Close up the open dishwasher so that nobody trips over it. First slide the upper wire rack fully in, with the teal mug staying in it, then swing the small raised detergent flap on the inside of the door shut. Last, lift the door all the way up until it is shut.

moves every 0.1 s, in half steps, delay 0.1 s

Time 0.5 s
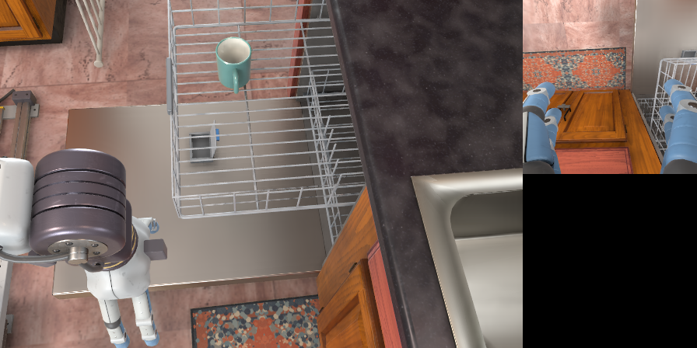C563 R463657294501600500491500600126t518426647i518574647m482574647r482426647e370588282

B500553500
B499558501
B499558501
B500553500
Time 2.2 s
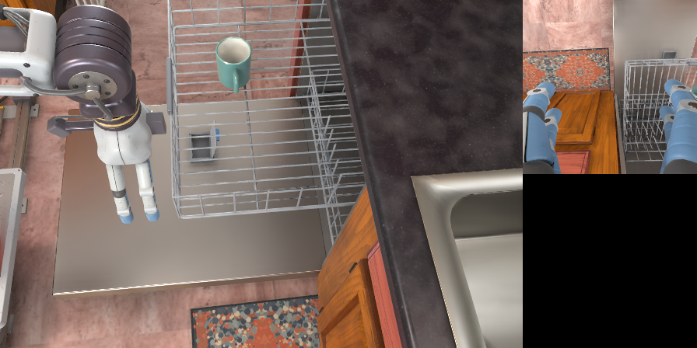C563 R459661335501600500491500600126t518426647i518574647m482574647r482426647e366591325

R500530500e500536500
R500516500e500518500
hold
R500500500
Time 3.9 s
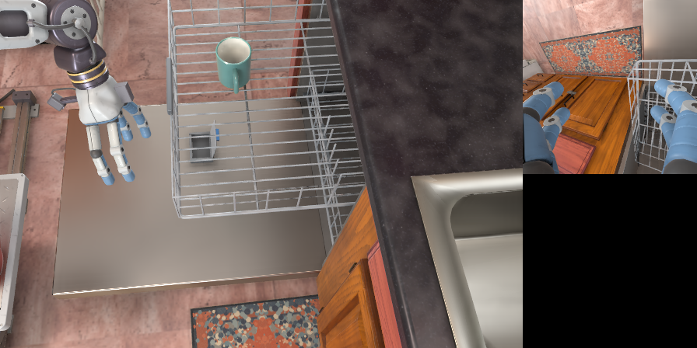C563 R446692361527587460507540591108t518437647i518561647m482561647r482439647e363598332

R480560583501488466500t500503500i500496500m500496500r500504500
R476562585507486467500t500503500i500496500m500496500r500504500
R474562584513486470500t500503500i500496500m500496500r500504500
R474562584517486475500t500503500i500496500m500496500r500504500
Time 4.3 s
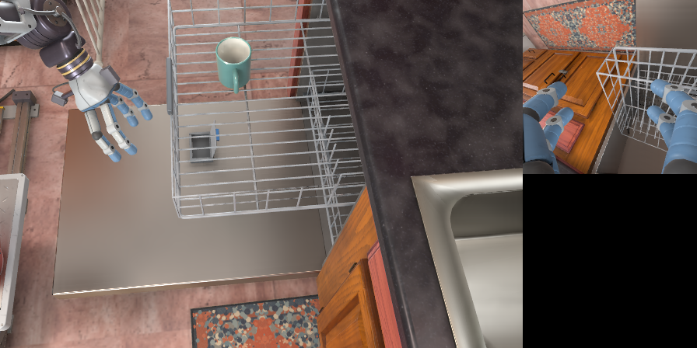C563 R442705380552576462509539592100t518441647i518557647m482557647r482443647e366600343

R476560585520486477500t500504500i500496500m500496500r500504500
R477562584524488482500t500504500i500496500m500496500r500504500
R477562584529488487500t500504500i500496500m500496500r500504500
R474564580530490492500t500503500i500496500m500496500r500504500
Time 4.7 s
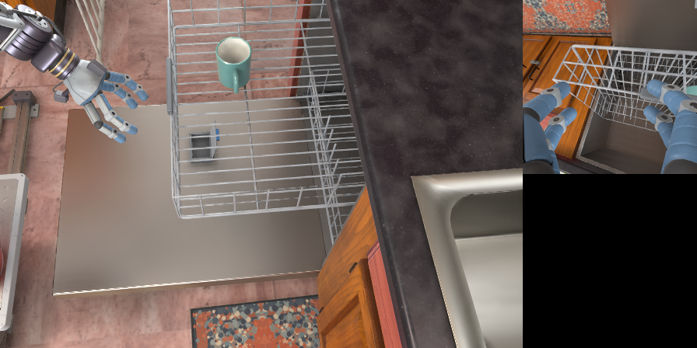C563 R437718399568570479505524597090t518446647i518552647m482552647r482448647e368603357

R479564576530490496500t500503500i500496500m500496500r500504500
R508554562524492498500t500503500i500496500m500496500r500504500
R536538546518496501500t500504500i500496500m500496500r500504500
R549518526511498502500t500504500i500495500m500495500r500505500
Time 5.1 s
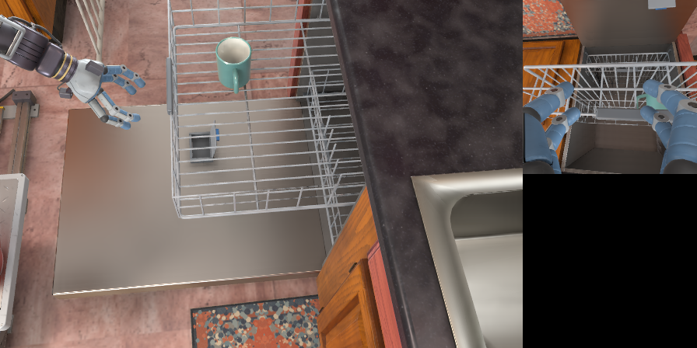C563 R435732416572569498499505600082t518450647i518547647m482547647r482453647e370609370

R550504510t500504500i500495500m500495500r500505500
R553500505t500503500i500495500m500495500r500505500
R557500505501500498500t500503500i500495500m500495500r500505500
R574500508500500496500t500504500i500495500m500495500r500505500
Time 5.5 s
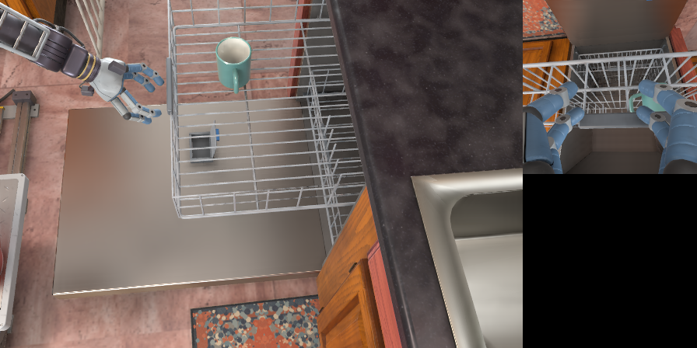C563 R446734420572570501498500600072t518454647i518542647m482542647r482458647e376612373

R594500509500500496500t500504500i500495500m500495500r500505500
R603500509500502496500t500505500i500495500m500495501r500505500
R603500509501502494500t500505500i500495500r500505500
R604502507501502494500t500505500i500495500r500505500
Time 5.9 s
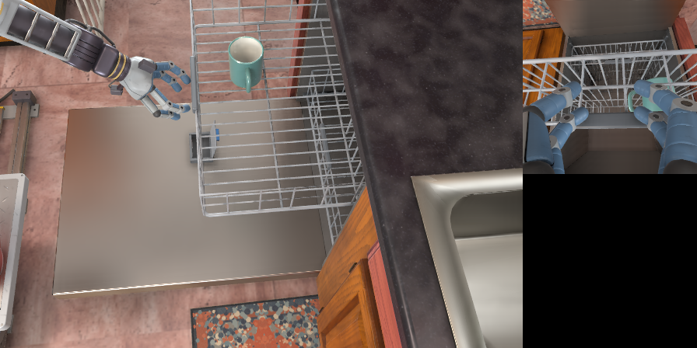C563 R463734422574568502497500600061t518459647i518536647m482539646r482464647e385616374

R604502507501502494500t500505500i500495500m500495500r500505500
R604502507501504494500t500505500i500495500r500505500
R604502507500504496500t500505500i500494500r500506500
R604500507499502495500t500506500i500494500r500506500
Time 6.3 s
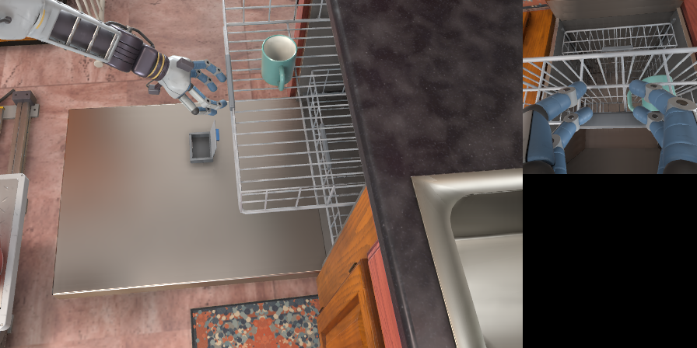C563 R484734424576565503496500600049t518466647i518531647m482538646r482469647e396622376

R604500507500502493500t500506500i500494500r500506500
R604502507501504494500t500506500i500494500m500495501r500506500
R604502507501504494500t500506500i500494500r500506500
R604500507t500506500i500494500r500506500
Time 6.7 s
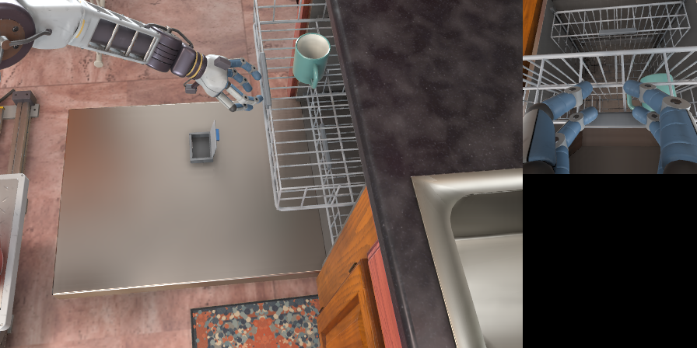C563 R505735426579562503496501600035t518473647i518523647m482537646r482477647e407631378

R604502507500502496500t500506500i500494500r500506500
R604502507501502494500t500506500i500494500m500495500r500506500
R604502507501502494500t500506500i500494500m500495500r500506500
R604502507500502496500t500506500i500494500r500506500
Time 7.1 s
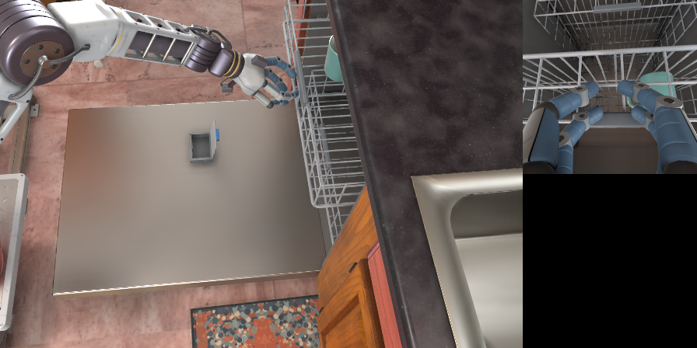C563 R527735429581559503496500600020t518481647i518516647m482536646r482484647e418641379

R600502507500502496500t500506500i500494500r500506500
R581500503500504496500t500506500i500494500m500495501r500506500
R561496503t500506500i500494500m500496501r500506500
R545496503502502497500t500506499i500494499m500495500r500506499
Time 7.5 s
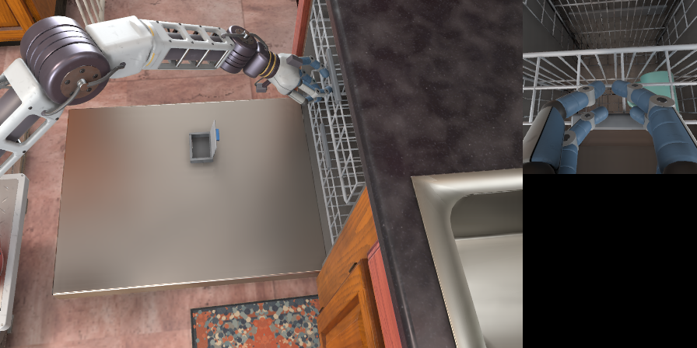C563 R546735430583556503496501600005t518488647i518510647m482534646r482490647e427655380

R534496501t500506499m500495500
R522496499t500504500
hold
Rm500495500
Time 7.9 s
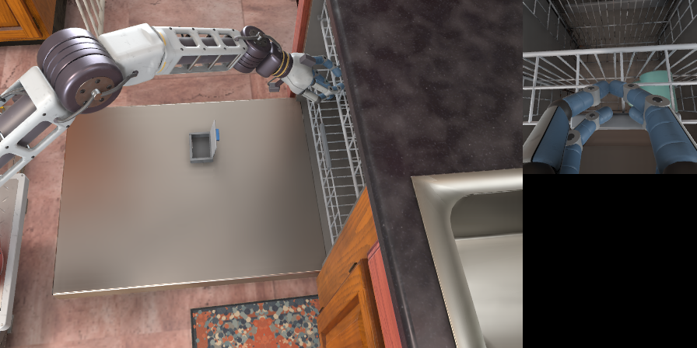C563 R552735431583555503496501600000t518493647i518506647m482533646r482496646e430660380

hold
R501498498i500497499
R479504504497498505500
R451516513493494512500m500495500
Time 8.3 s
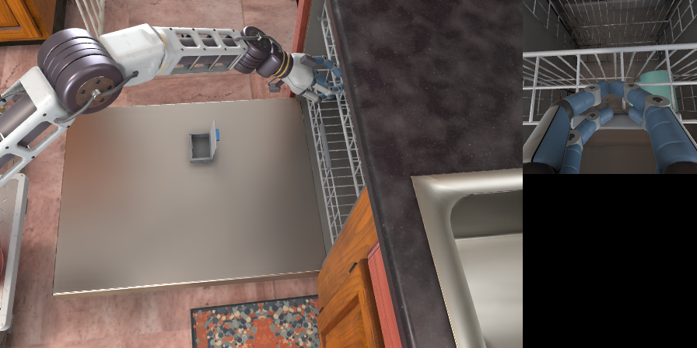C563 R552735431583555503496501600000t518494648i518507648m482531647r482496646e430660380

R423530520489490519500m500495500
R411540522487488523500m500495500
R412550525487488522500m500495500
R417562524487488522500m500495500
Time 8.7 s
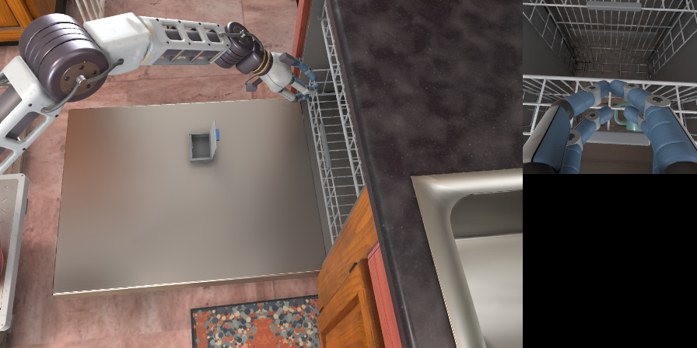C563 R535743435575567505487508599000t518494648i518507648m482525647r482496646e426654382

R425574521489488523500m500495500
R435580520489488523500m500495500
R445590519490490522500m500495500
R453594521491490520500m500495500
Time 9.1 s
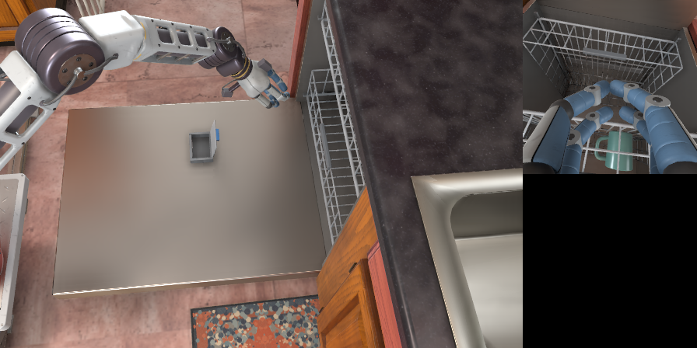C563 R520760440562578504476514596000t518494648i518507648m482519647r482496646e423655386

R461598519493490519500m500495500
R466598519494490518500m500495500
R466598522495490516500m500495500
R467600525496490514500m500495500
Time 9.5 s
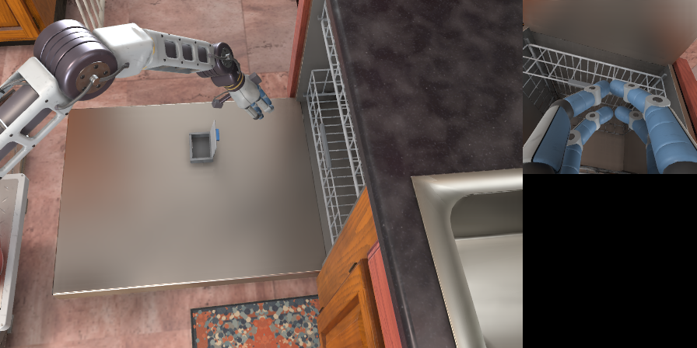C563 R511781445550586504467515593000t518494648i518507648m482513647r482496646e425667392

R469600526498490515500m500495500
R470600529499490513500m500495500
R472596532502488513500m500494500
R473596538503488511500t500505498i500494498m500496498r500504499
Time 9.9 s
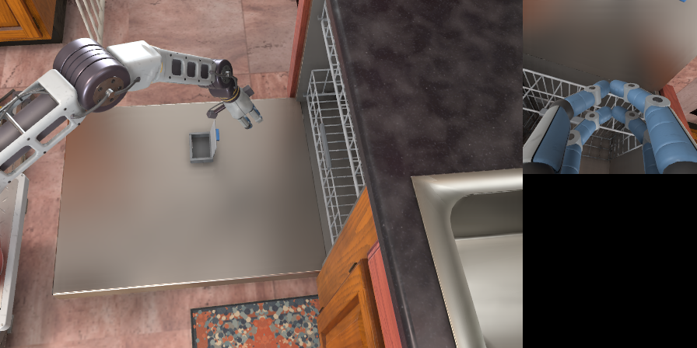C563 R504803451541591506459513590000t518494648i518507648m482509647r482495647e426684397

R476596542507488508500i500493497m500495497r500505498
R477596544508488507500m500496497
R478594543509488505500
R473596538510490503500t500505498i500493497r500505498
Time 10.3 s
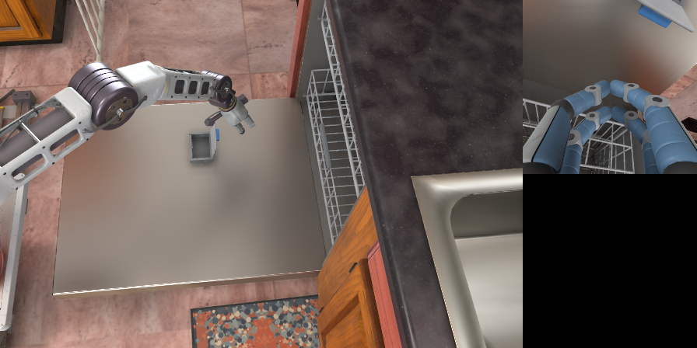C563 R499824461534593513450506586000t518494647i518507647m482508647r482496647e426705400

R465590524507494500500m500495498
R457578507t500504498
R449552496
R445528491
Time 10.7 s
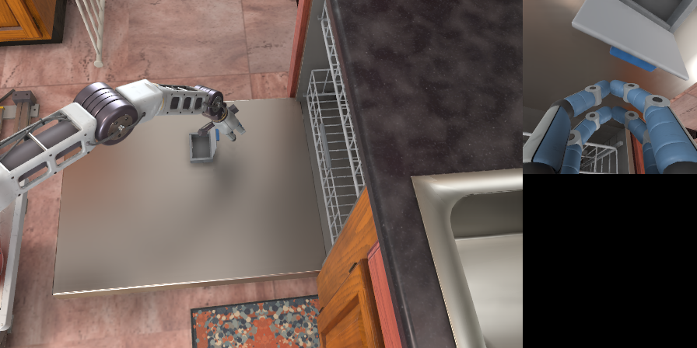C563 R490843465533593518447503585000t518495647i518507647m482509647r482496647e422722401

R447504495
R449498496t500504498
R451494497i500494497
R451496497
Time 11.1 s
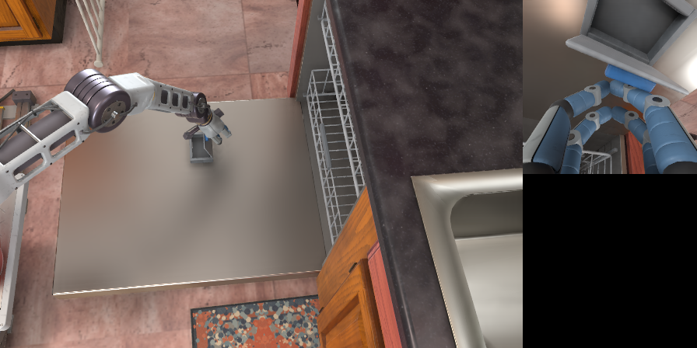C563 R479844464533593518447502585000t518494647i518506647m482509647r482496647e419716405

R455500494t500503498
R456506495
R459514495
R464516495
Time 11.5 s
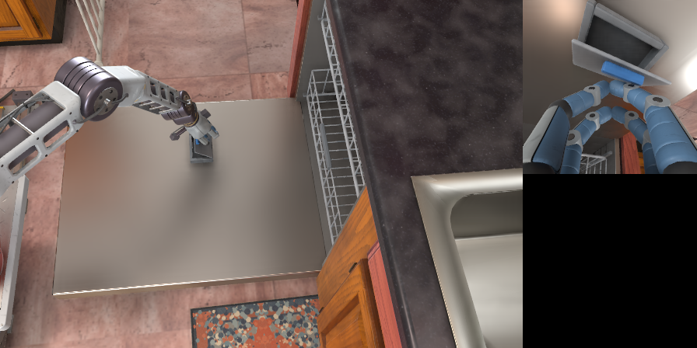C563 R469845463533593518447502585000t518494647i518506647m482509647r482496647e415710408

R468522495i500495498m500496498r500504498
R473528498502498501500
R483530497t500503498
R490528497500500500500
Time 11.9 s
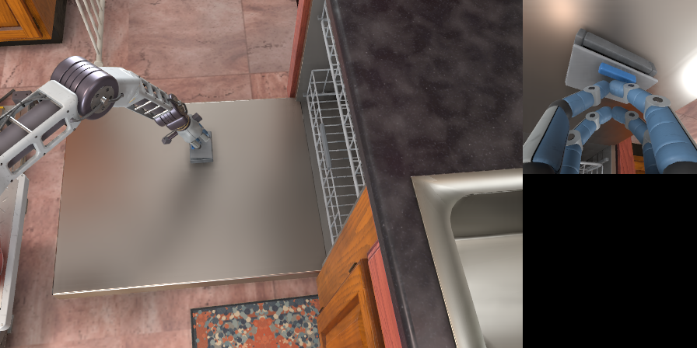C563 R462850463533593519446502584000t518494647i518506647m482509646r482496646e412712410

R496526500
R497528498i500497498
Rt500509496i500491495m500489495r500510495
R496526495t500520490i500476485m500474485r500525484
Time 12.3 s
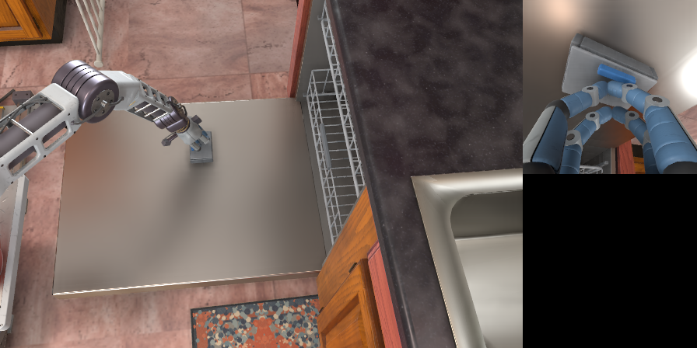C563 R462852463533593519446501584000t518493646i518504645m482509646r482496646e412715410

Rt500529482i500464473m500462473r500537472
Rt500530481i500463472m500462472r500537471
R494520494498498499500
R490500481495490501500
